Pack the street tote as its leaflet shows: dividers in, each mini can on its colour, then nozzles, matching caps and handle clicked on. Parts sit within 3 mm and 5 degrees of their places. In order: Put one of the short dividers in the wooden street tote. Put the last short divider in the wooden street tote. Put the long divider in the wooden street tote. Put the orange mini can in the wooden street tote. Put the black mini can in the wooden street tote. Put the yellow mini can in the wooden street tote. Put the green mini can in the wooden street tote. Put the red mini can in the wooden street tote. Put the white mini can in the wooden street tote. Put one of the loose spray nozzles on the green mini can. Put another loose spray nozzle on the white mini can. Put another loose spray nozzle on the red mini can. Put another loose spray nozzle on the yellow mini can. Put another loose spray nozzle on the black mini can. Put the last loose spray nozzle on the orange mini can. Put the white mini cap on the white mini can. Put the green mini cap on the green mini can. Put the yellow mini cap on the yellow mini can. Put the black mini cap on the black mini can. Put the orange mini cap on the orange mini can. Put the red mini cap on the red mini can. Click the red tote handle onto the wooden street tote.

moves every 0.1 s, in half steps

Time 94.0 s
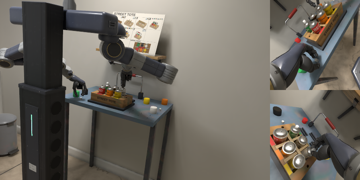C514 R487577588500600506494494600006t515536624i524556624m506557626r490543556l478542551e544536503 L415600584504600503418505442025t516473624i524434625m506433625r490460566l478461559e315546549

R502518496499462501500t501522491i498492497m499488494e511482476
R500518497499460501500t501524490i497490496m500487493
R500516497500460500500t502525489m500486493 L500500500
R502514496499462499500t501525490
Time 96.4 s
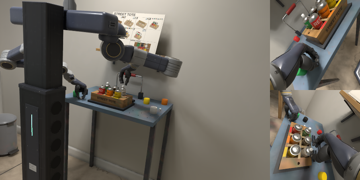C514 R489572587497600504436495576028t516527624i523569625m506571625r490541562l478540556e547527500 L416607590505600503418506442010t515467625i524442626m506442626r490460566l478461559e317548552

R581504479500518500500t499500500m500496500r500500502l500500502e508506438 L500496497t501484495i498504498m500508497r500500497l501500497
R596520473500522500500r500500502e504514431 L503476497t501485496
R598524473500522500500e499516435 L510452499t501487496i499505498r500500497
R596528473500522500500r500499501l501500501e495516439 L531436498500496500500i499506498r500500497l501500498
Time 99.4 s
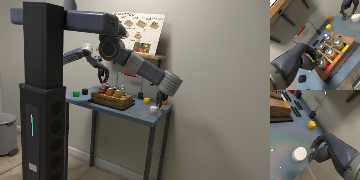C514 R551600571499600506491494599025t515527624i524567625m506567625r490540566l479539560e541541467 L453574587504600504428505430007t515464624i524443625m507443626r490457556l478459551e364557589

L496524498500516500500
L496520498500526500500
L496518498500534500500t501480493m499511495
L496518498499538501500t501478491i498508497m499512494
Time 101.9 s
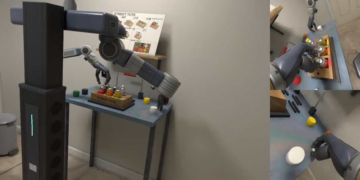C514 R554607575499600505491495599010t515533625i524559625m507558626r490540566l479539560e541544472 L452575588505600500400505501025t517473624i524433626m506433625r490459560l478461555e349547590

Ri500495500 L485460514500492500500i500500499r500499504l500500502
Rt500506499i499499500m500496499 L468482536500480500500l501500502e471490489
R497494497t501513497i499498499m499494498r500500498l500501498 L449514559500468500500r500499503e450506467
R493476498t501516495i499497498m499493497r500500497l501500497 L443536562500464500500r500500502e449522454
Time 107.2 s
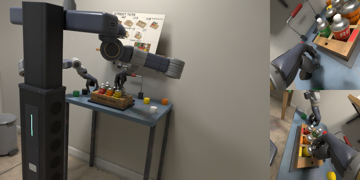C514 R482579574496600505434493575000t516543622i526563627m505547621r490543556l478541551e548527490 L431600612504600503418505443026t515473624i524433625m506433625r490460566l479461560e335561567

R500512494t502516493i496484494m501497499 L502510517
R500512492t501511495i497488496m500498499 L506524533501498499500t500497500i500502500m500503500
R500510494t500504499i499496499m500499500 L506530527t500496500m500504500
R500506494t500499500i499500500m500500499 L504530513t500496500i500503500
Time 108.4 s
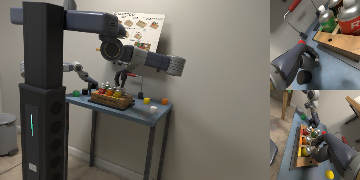C514 R483573573497600504435495576027t515528624i524569625m506572625r490541562l478540556e549524490 L432607617505600503418506442011t515467625i524441626m506441625r490460566l479461560e337563567

R549474476499514499500t500486500i500509500m501507500r500500502 Li500506500
R582502464497522500500t500482500i500516500m500513500r500500502l500500502 L500496497i500507500
R596518459497526500500i500513500l500500502e490504408 L502474496t500495499i499503499m500502499
R599524462496526498500r500500501e487500416 L506448495t501490498i498503498m500504499r500499498l500500498
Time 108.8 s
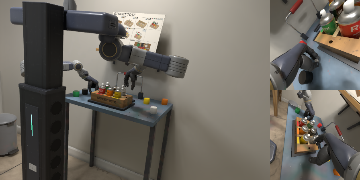C514 R501574566498600503449496586057t515511624i524583625m506583626r490541565l478540558e548523474 L432603617505600503419506442008t515467624i524446626m506441625r490460566l479461560e337562568

R600528469497524497500r500499501e482510432 L522428488501498501500i499501498r500500497l501500497
R598534476499522499500l501500501e481516444 L540416479499496501500t501491497i499503498m500505498
R597540480497520500500r500499501e483518458 L553414472500494500500t501490497i499505498m500506497r500500497l501499497
R598542485496518498500l500499501e487520471 L559416469500492500500m500507496r500500497
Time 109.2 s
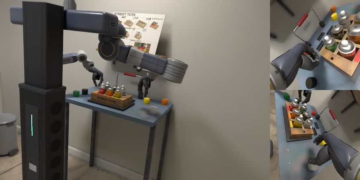C514 R523582561498600501464498593060t515509624i524584625m506584626r490540566l479540559e544526461 L441585612504600504421505439006t515465624i523446625m506441625r490460562l479460556e343558578

R595544485497518497500e488524481 L562420467500492500500m500507497l500500498
R585546486499516499500e491520487 L566426463500492500500t500489496r500500497l500500498e577462570
R554546490499512499500 L575442457500492500500l500500498e590464564
R526544495 L582462453500490500500e603472549
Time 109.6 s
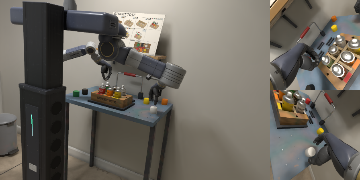C514 R539592559499600500474500596060t515509624i524584625m506584626r490540566l478539560e542531458 L458570604504600504425505434006t515465624i523446625m506441625r491460559l479460553e360551593

R507526499 L587482449500488500500r499499498l500499498e609480535
R500506500 L582496450501490499500e603486519
L555518465501494499500
R496498498 L526532481500496500500t502489497r500499499l500499499
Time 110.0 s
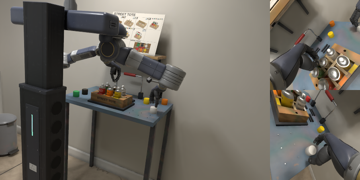C514 R540595559499600500474500596060t515509624i524584625m506584626r490540566l478539560e541532458 L473572595503600504429505429006t514465624i523446625m506441625r490459557l478459552e380548597

L506524492t502488496m499508496
Lr500499499
Lr500499499
L497500500t501488496
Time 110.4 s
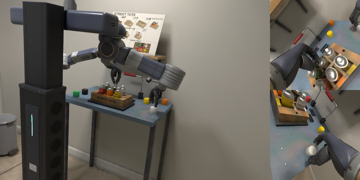C514 R540595559500600500474500596060t515509624i524584625m506584626r490540566l478539560e541532458 L473574595503600504430505429006t515464624i523446625m505441625r490458556l478458551e382549596

hold
hold
hold
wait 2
R496496498
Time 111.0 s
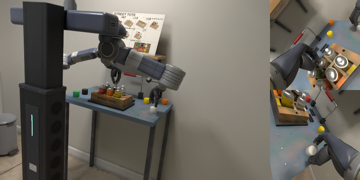C514 R540595559500600500474500596060t515509624i524584625m506584626r490540566l478539560e541532458 L473574595503600504430505429006t515464624i523446625m505441625r490458556l478458551e381549596

hold
R497498500
hold
Lt499488496i499504499r500499500
Lt500486495i499505498m500509496
L499500496t500482493i499507497m500511495
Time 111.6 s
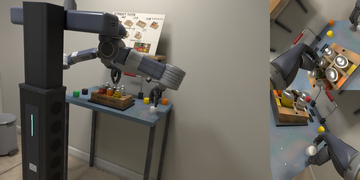C514 R540594559500600500474500596060t515509624i524584625m506584626r490540566l478539560e541532458 L473574595503600504430505429006t514464624i524446625m505441625r490457556l478458551e381549596

L500502492499502499500
L499514493499508499500t501485495i499504499
L497524497500516500500i499502499
L496520498501526499500
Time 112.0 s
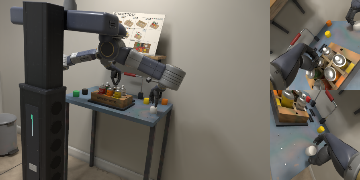C514 R540594559500600500474500596060t515509624i524584625m506584626r490540566l478539560e541532458 L474577594504600504425505434004t515463623i524448624m506440625r490457556l478458551e379551595

L493514498500534500500t500484494i499503499m500513494e465498500
L493514498499538501500t500481493i499504499m500514493e463494502
L493516498499538501500t500479491i498506498m500516492e467496500
L493516498499538501500e470494500
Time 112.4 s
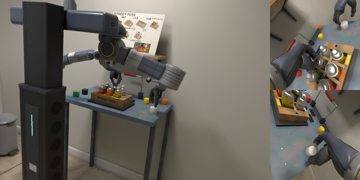C514 R539595559500600500474500596060t515509624i524584625m506584626r490540566l478539560e541532458 L473578594505600503410506456003t516462623i524448624m506440625r490457556l478458551e372550596

L493516498499538501500m499515494
L492516500499540501500i499504498
L493516501499540501500
L494512503499538501500t499482493m499519491
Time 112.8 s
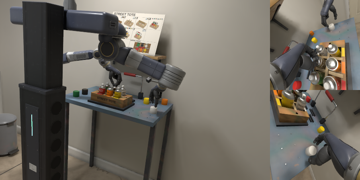C514 R539595559500600500474500596060t515509624i524584625m506584626r490540566l478539560e541532458 L473579594506600501401506485001t516460622i523450623m505439625r490457556l478458551e368547596

L496510501499536501500m500518491
L496510501499522501500
Lt497484493i500501500m501516492
hold
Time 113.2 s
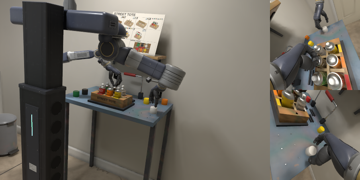C514 R539594559500600500474500596060t515509624i524584625m506584626r490540566l478539560e541532458 L473579594506600500400506501000t517460623i523451623m507439625r490457556l478458551e368546597

Lt496483493i500499501
hold
hold
L497506500t495486494i500498501m500516493
L500502500t496490496m500512495
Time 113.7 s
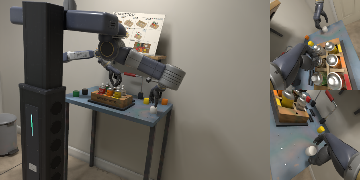C514 R539594559500600500474500596060t515509624i524584625m506584626r490540566l478539560e541532458 L473579594506600500400506501000t516460623i523450624m505439625r490457556l478458551e368546597

Lt499497499i500499500m500504499
L500500500t500501500m501500500
L499500499t500502500i500498500m500498500
Lt500503500i500497500m500497500
